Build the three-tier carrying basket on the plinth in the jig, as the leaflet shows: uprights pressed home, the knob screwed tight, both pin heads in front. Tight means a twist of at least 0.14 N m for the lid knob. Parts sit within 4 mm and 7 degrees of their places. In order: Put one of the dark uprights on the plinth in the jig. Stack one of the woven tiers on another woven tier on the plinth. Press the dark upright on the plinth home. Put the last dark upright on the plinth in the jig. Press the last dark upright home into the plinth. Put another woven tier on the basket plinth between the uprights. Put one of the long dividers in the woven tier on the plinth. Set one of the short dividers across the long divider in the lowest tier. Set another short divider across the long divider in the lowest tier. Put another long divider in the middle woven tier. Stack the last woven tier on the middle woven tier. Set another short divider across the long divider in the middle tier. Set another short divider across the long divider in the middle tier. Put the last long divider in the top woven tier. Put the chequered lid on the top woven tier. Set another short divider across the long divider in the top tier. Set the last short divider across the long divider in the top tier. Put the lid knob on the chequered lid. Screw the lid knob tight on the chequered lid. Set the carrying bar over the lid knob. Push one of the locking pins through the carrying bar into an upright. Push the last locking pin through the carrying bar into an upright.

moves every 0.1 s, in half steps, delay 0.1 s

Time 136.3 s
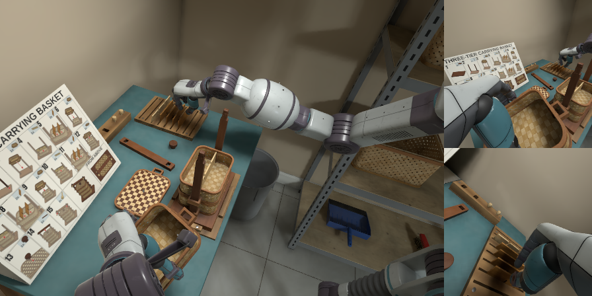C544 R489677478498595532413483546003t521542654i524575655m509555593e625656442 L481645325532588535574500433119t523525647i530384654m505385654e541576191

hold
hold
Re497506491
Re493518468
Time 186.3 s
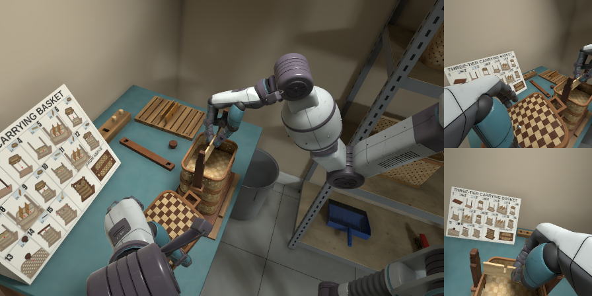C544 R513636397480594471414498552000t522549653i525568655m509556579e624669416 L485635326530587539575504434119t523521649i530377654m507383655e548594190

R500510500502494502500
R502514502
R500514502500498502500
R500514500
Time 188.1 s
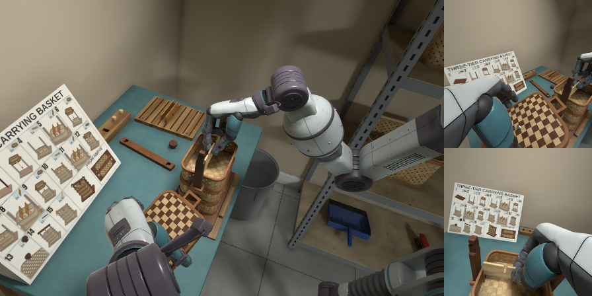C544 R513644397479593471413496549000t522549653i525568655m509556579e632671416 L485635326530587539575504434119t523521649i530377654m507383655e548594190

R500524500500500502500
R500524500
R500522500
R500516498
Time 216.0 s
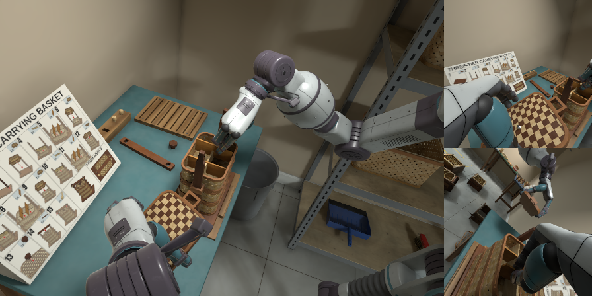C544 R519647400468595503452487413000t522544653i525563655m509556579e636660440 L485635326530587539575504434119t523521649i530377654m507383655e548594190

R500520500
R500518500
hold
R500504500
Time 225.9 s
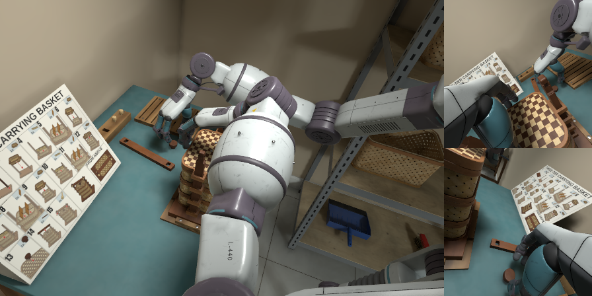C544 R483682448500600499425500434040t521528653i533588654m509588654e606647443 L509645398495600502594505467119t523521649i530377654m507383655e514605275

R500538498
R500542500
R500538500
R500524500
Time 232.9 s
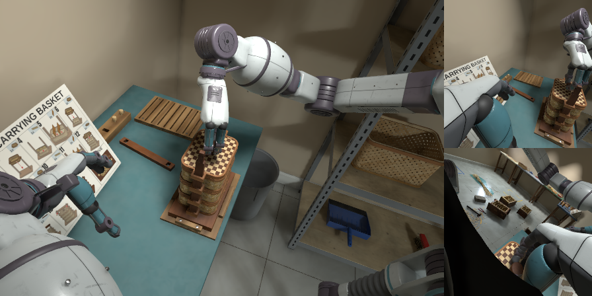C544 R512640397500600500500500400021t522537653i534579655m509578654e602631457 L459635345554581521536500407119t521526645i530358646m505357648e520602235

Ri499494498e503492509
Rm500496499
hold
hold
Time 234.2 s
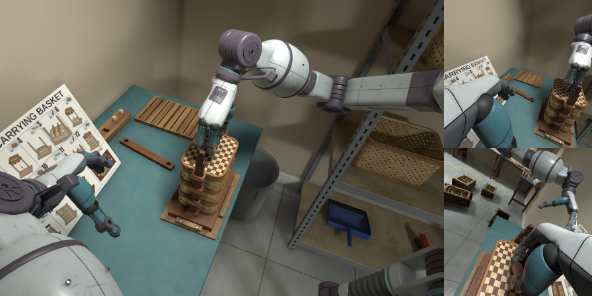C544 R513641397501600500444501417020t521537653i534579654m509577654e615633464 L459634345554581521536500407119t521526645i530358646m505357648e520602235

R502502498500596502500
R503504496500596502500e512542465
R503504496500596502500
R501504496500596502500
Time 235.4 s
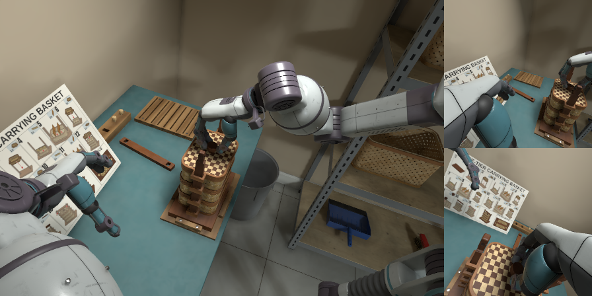C544 R513641396500600499412500548020t521538653i534579654m509578654e612649444 L459634345554581521536500407119t521526645i530358646m505357648e520602235

R500500500500490500500t500499500i500501500m500501500
R500502500500458500500
R500502502500422500500t500499500i500501500m500501500
R501500504500404500500i500501500m500501500
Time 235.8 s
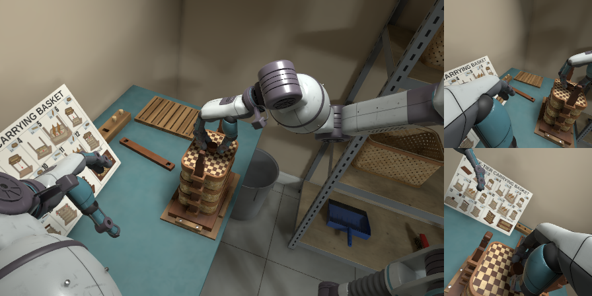C544 R513641396500600500407500536024t521536653i534580654m508579654e614648447 L458635344554581521536500407119t521526645i530358646m505357648e520602235

R499498504498398500500t500499500i500502500m500502500
R498498502496398499500
R498498502496398499500
R498498502496398499500
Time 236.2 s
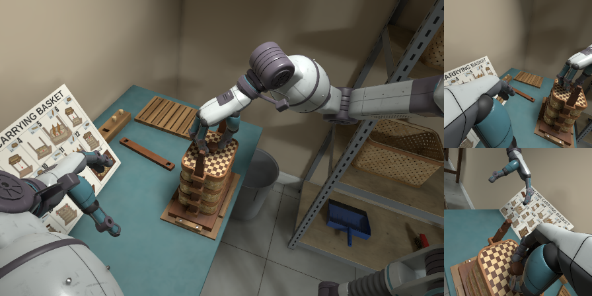C544 R513641397501600501406501465026t521535653i534582655m509581654e621638461 L459634345554581521536500407119t521526645i530358646m505357648e520602235

R496498501496398499500t500499500i500499500e462470510
R496500501496398499500
R496500501496398497500
R496498499498398498500
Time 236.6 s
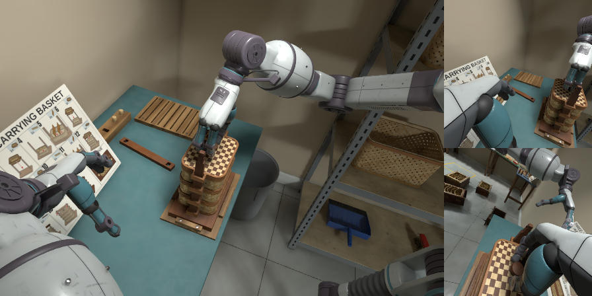C544 R513641397500600501447501415027t521535653i534582655m509581654e614631464 L459634345554581521536500407119t521526645i530358646m505357648e520602235

R496500499500398498500
R496500497500400498500
R496498497500406498500
R496498497500438498500e444470483
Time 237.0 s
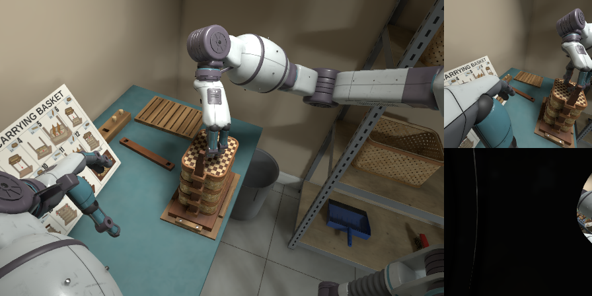C544 R512641397500600500518500402027t521534653i534582655m509581654e597625459 L458634345554581521536500407119t521526645i530358646m505357648e520602235

hold
hold
hold
Rt501502500i499498500m501499500e499490506
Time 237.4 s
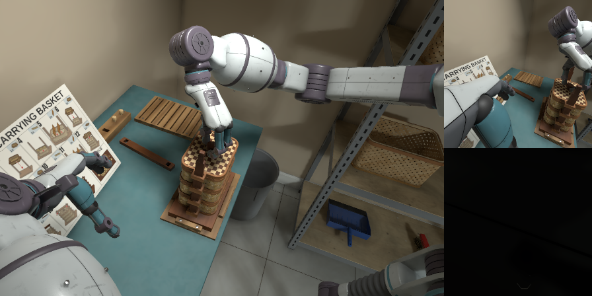C544 R512641397500600500552500414027t521534653i534582655m509581654e590621457 L458635345554581521536500407119t521526645i530358646m505357648e520602235

R500502500500502500500t501505500i499495500m501496500e502484512
Ri500495500m500495500e504482515
R500502500500504500500t501500500i500501500m500495500e504484515
Rt501503499i500498499m500500499e504484515
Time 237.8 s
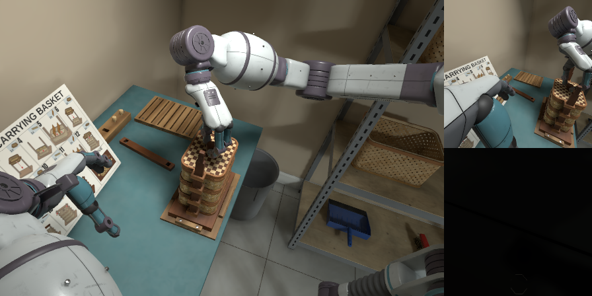C544 R512641397500600500551500414023t521536653i534580655m509579654e590618459 L458634344554581521536500407119t521526645i530358646m505357648e520602235

R500502500500510500500t501508498i499496499m500499499e509482520
R500500502500540500500t501513497i499493498m500497498e535484534
R504502503500572500500t501511497e565510537
R506500503498592502500t502511497
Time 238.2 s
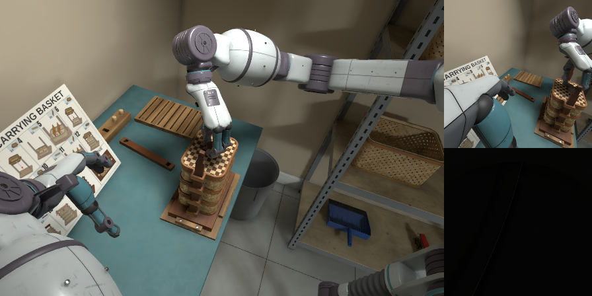C544 R512641397501600501539500408021t521537653i534580655m509578654e593615464 L458635344554581521536500407119t521526645i530358646m505357648e520602235

R504500503498600502500i499493498
R504500503500602502500
R504500501500602502500
R502500498497598504500
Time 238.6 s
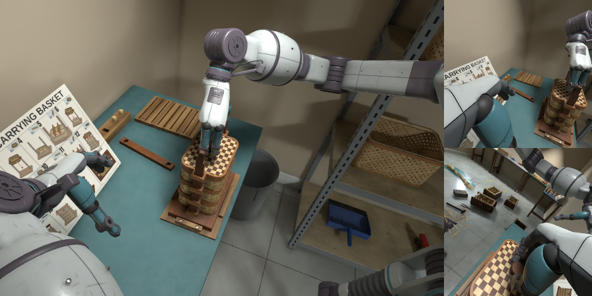C544 R512641397502600501470501405021t520538653i534579654m509578654e611618472 L459634345554581521536500407119t521526645i530358646m505357648e520602235

R502500498497594504500e555520509
R502500498500594502500
R503500496500594502500
R503500496502596502500
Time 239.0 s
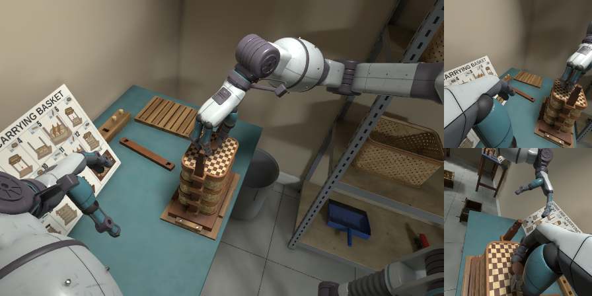C544 R513641397501600500420501440021t520538653i534579654m509578654e622621474 L459634345554581521536500407119t521526645i530358646m505357648e520602235

R503500496502598502500
R501500496502600502500
R501500496502600500500e435540441
R499500496502578500500
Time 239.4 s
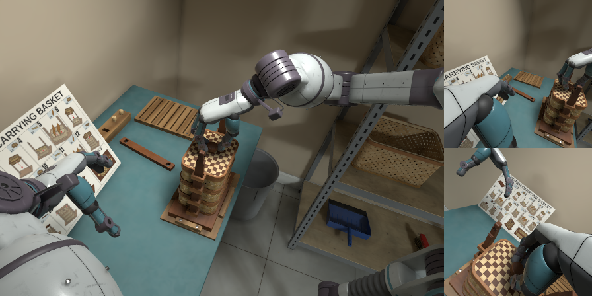C544 R513641397500600499401501515021t520538653i534579654m509578654e618630466 L459634345554581521536500407119t521526645i530358646m505357648e520602235

R498498498504540501500
Rt504511498m499496499
hold
hold
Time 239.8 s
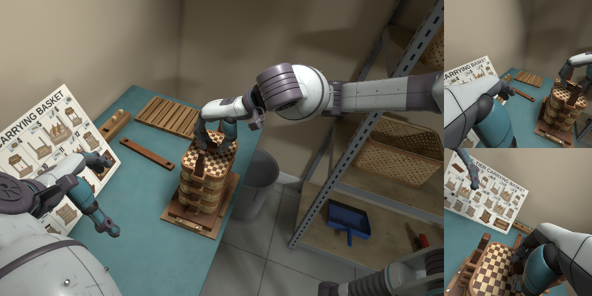C544 R513641396500600499412500548021t520538653i534579654m509578654e610634460 L458635345554581521536500407119t521526645i530358646m505357648e520602235

R500500498500498500500t502506498i499496499m500498499
R500498500500490500500t499500500i500499500m501500500
R500498500500458500500t499499500i500501500m501501500
R500500500500422500500m500502500
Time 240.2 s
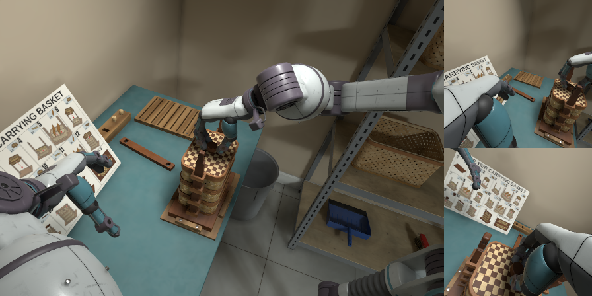C544 R513641396500600500411500546022t520537653i534580655m509578654e611634460 L458634345554581521536500407119t521526645i530358646m505357648e520602235

R502500502498404500500t500499500i500501500
R501500504498400500500i500501500m500501500
R497498504498402500500i500501500
R496498501496406499500
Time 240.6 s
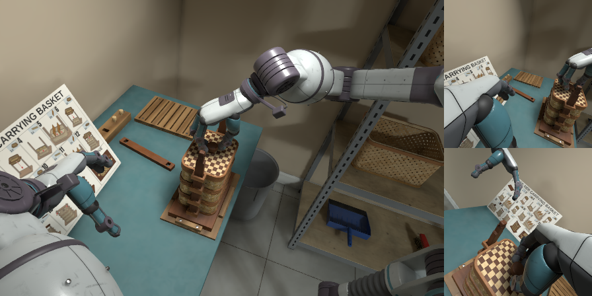C544 R513641397501600501401501484025t520536653i534582655m509580654e621624472 L459634345554581521536500407119t521526645i530358646m505357648e520602235

R496500501496408499500
R498500502496408499500
R498500502496406497500
R498500502498404498500
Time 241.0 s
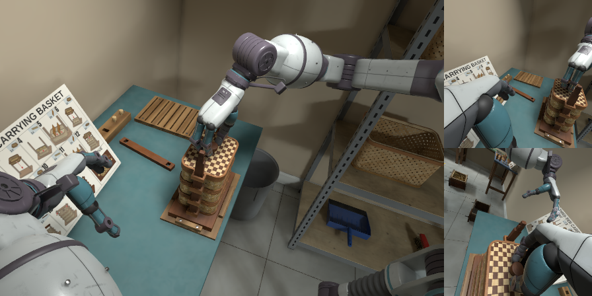C544 R513641397500600501434501425026t520535653i534582655m509580654e619617476 L459634344554581521536500407119t521526645i530358646m505357648e520602235

R496500501498402498500
R496500497498400498500m500501500
R496500497500398498500
R496500497500398498500
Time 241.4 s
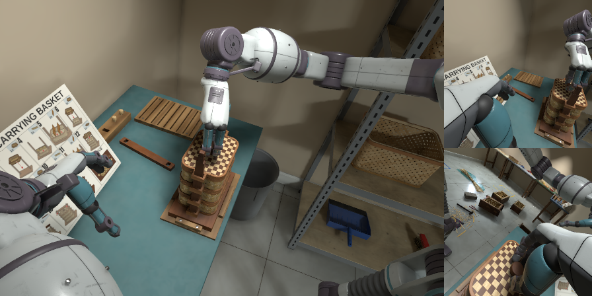C544 R512641397500600500499500400026t520535653i534582655m509581654e605615471 L459635345554581521536500407119t521526645i530358646m505357648e520602235

R498498498500420498500t501499500
R498498498502458498500
hold
hold
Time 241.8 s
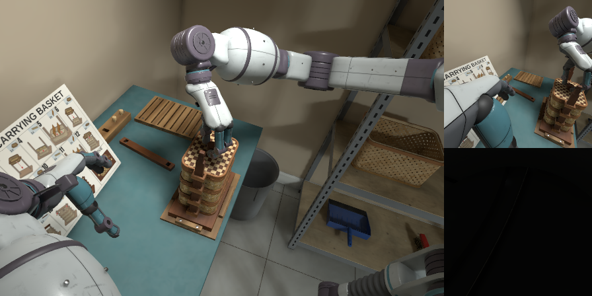C544 R512641396500600499550499414027t520535653i534582655m509581654e591613463 L458635344554581521536500407119t521526645i530358646m505357648e520602235

hold
R500502500
hold
R500504500
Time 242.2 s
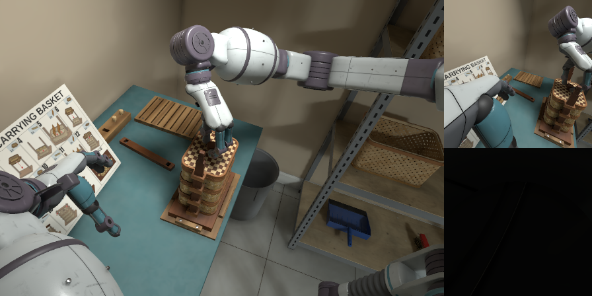C544 R512641397500600500552500415027t520534653i534582655m509581654e590612463 L459634345554581521536500407119t521526645i530358646m505357648e520602235

R500502500
hold
hold
R500500500500502500500t501504500i499496500m500497500e501490506
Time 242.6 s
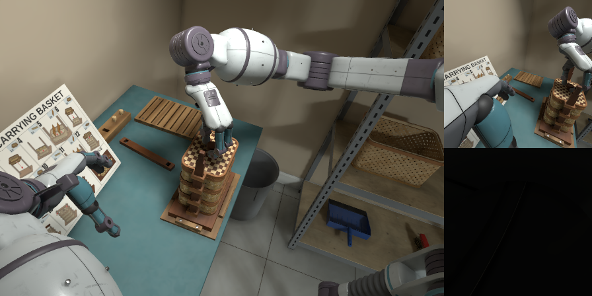C544 R512641397500600500552500415027t520534653i534582655m509581654e590613463 L459634345554581521536500407119t521526645i530358646m505357648e520602235

Rt501505500i499494500m500495500e502484511
R500500500500504500500t501505500i500499500e502482512
R500502500t501501500i500498499m500499500e502484512
R500504502500504500500t501506498i499496498m500499499e503490509
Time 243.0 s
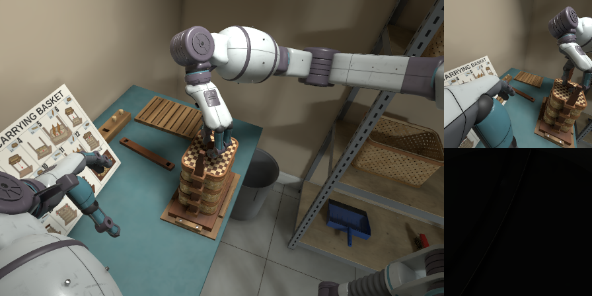C544 R512641397500600500550500413023t521536654i534581655m509578655e591610464 L459635345554581521536500407119t521526645i530358646m505357648e520602235

R500502502500510500500t501510497i499493498m500498498
R502502500500540500500t502513496i499492498m499496498
R502502500500572500500t502512497e564522529
R504500503498592500500
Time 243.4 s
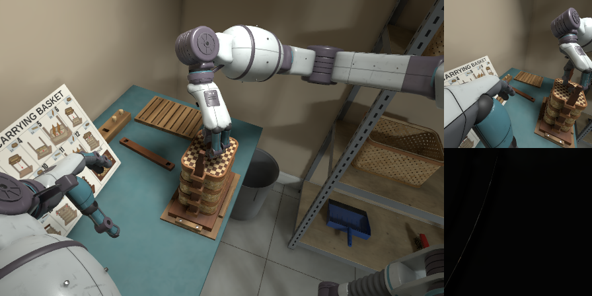C544 R512642396501600501539500408021t520537653i534580654m509578653e594609467 L458635344554581521536500407119t521526645i530358646m505357648e520602235

R504500503498600502500
R504500503500600502500
R504500501500598502500
R504500499499594504500
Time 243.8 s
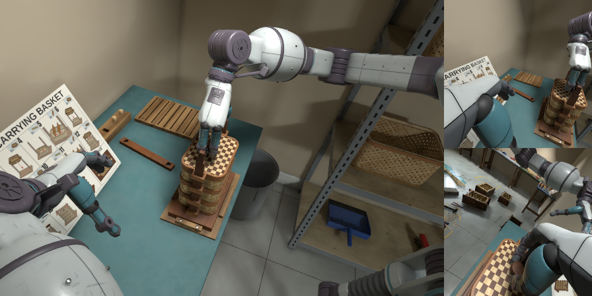C544 R512642397502600501462501408020t520538653i534580654m508577653e611612475 L459634345554581521536500407119t521526645i530358646m505357648e520602235

R504500499499590504500
R502500498499588504500
R502500498500588502500
R503500496500592502500
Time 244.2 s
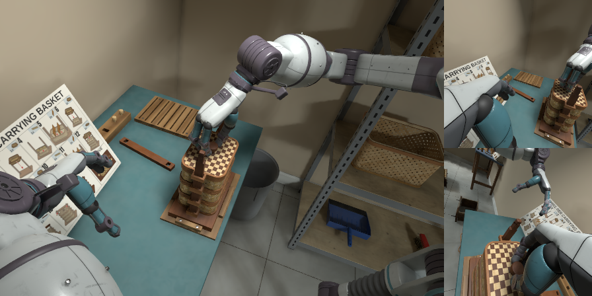C544 R513642397501600500413501450020t519538653i534580655m508577653e621613479 L459634345554581521536500407119t521526645i530358646m505357648e520602235

R501500496500596502500
R501500496502600502500
R501500496502600500500t505511497e434548443
R499500496502588500500e430536446
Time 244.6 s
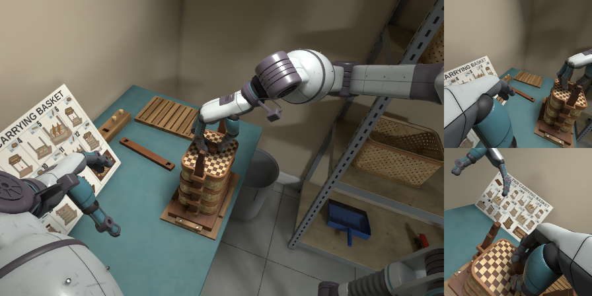C544 R513642397501600498400501509020t519538653i534580655m508577653e618622473 L459634345554581521536500407119t521526645i530358646m505357648e520602235

R499500496504550501500
hold
R500500498502502498500
hold
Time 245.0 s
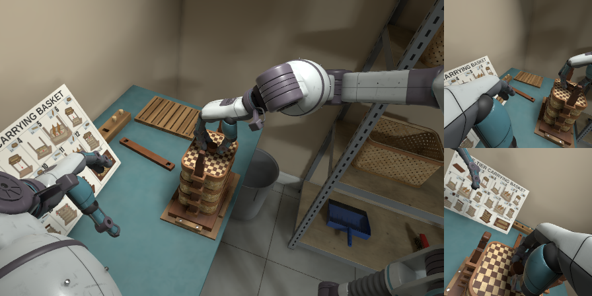C544 R513642396500600499412500548020t520538653i534579655m508577653e610627466 L459634345554581521536500407119t521526645i530358646m505357648e520602235

R498500498
Rt503508499i499495499m500498500
Rt501502500i500499500m500499500
R498502498500488500500t500499500i500501500m500501500
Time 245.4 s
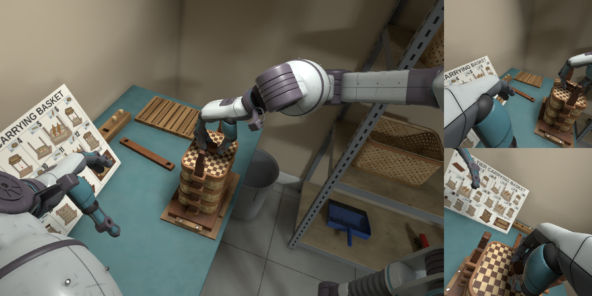C544 R513642396500600500412500548021t520537653i534580655m508577654e609626465 L459634345554581521536500407119t521526645i530358646m505357648e520602235

R498502500500458500500
R500502500500430500500i500501500m500501500
R502500502498418500500t500500499i500502500m500501500
R501500504498416500500e553448549
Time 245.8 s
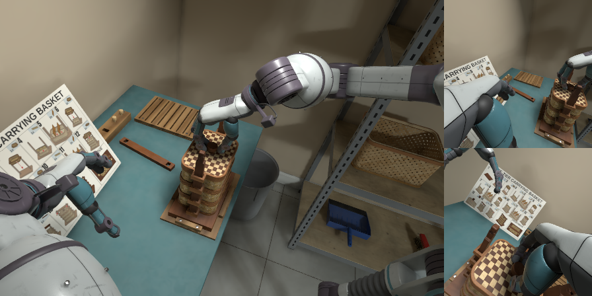C544 R513642396501600501401501514024t520535653i534581655m508579654e614623471 L458634344554581521536500407119t521526645i530358646m505357648e520602235

R499498504498414502500t500499500
R498498502496414501500m500500499
R498500502496414499500
R496498501498426500500
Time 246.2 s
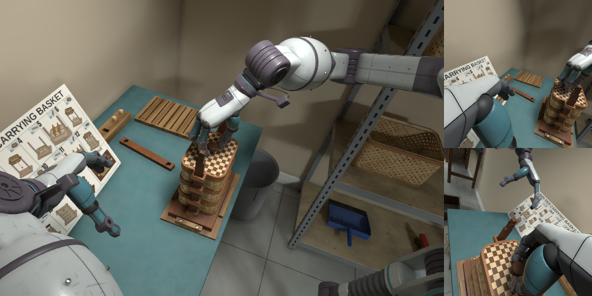C544 R513642396501600501411501454026t520535653i534582655m508580653e622613479 L459635345554581521536500407119t521526645i530358646m505357648e520602235

R496498501498456500500
hold
R502500500498498500500t501500500m500501501
hold
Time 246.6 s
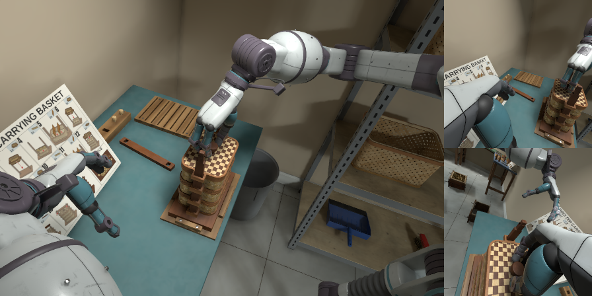C544 R513642397500600500427500431026t520534653i534582655m508580653e620610480 L458635345554581521536500407119t521526645i530358646m505357648e520602235

hold
Rm501501500
R498500502i499500500
hold
hold
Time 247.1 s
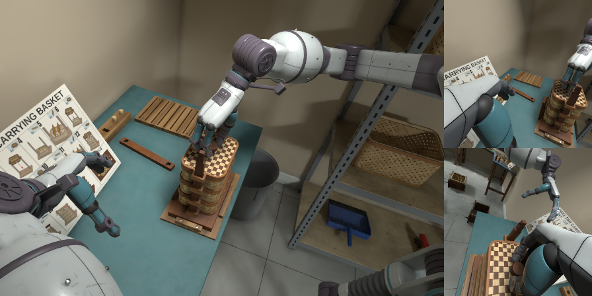C544 R513642397500600499427500431027t521534653i534582655m509581654e621610480 L458634345554581521536500407119t521526645i530358646m505357648e520602235

R500500500500502500500i500499500
Rt501503501i500495500m500497501
R500500500500502500500t501507501i500495500m500493501
R500500500500504500500t500504500i500499500m500495500
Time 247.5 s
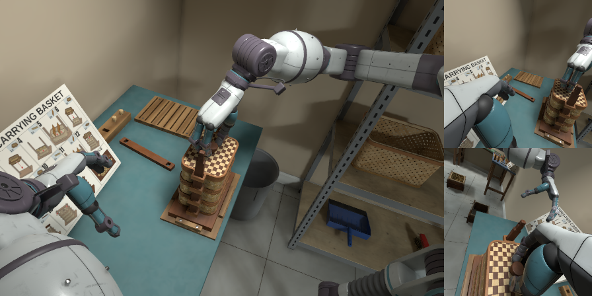C544 R513642397500600499427500432026t521535653i534581655m509581654e621610480 L459634345554581521536500407119t521526645i530358646m505357648e520602235

Rt500499499
R502502500500504500500t501511497i499493498m500496498
R500502500t502521494i499488497m499492496
R500502500500506500500m499492496
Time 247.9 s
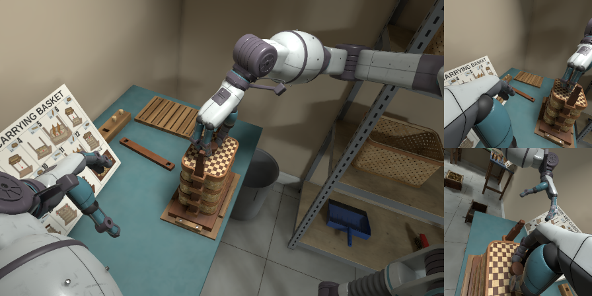C544 R513642397500600499425500434023t521536653i534581655m509578655e621610480 L459634345554581521536500407119t521526645i530358646m505357648e520602235

R500502500500518500500
R502502500500530500500t503521494i498489497m500492497
R502502498500540500500t504523493i497487496m500491497
R500502498500548500500t505525492i497486496m500490497
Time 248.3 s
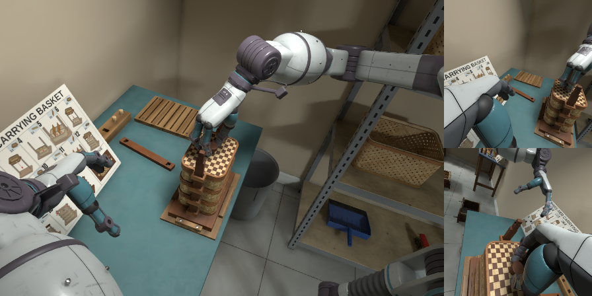C544 R513642397500600499417500444019t520538653i535579655m508576654e622611480 L459634345554581521536500407119t521526645i530358646m505357648e520602235

R500502498500550500500t505526491m500489496
R500502498502548500500
R500502498502530500500i497486495
hold
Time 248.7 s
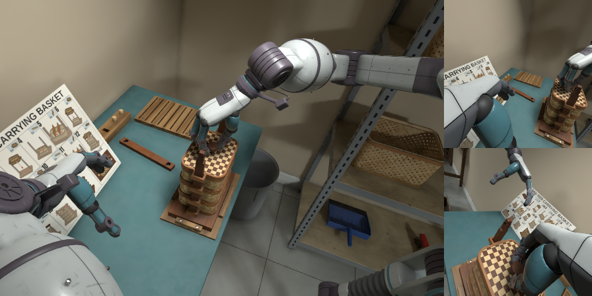C544 R513642397500600499403500476019t520539653i535579655m509576654e622614478 L459634345554581521536500407119t521526645i530358646m505357648e520602235

R500502500500502500500
hold
hold
R500502498500516500500
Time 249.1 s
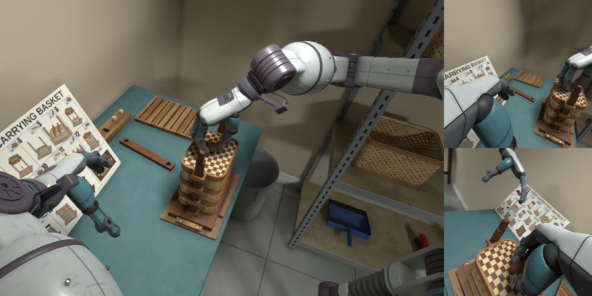C544 R513642397500600499402500481019t520539653i534579655m509576654e622615478 L459634345554581521536500407119t521526645i530358646m505357648e520602235

R500502498500534500500
R500502498500542498500
R498502498502540498500t506526491
R498502498502526500500
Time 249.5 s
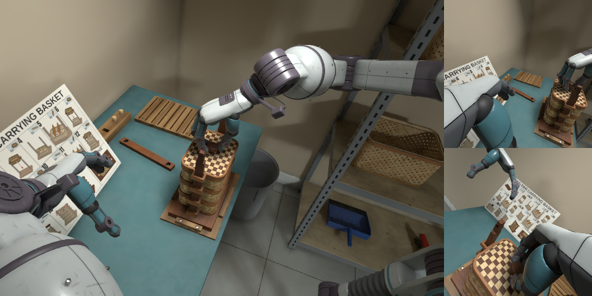C544 R513642397500600499400500500019t520539653i534579655m509576654e620618475 L459634345554581521536500407119t521526645i530358646m505357648e520602235

hold
hold
R498498498t505520494i498489497m499492497
R498496498500492498500t501507498i499496499m500497499e498488510
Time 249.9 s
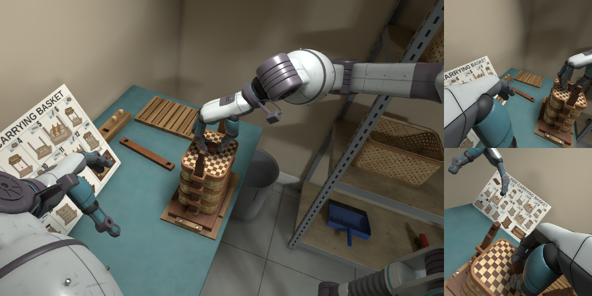C544 R513642397500600500401500512019t520539653i534579655m509576654e618620473 L459634345554581521536500407119t521526645i530358646m505357648e520602235

R498496500500458498500t500499500i500501500m501500500
R498496500500422500500m501501500
R500496500498410500500i500501500m500501500
R500498502498410500500t500500499i500501500m500501500
